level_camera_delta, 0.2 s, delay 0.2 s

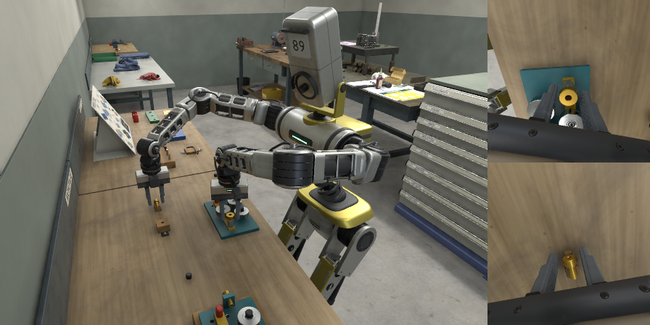R -322 665 1037, 0 100 0, 93 0 36, 35. L -46 625 884, 1 100 0, -100 1 -7, 36. Base. Camera 690, 0 44 90, 100 0 0

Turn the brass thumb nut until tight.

R500500500 L500500500500598500464 B500500500
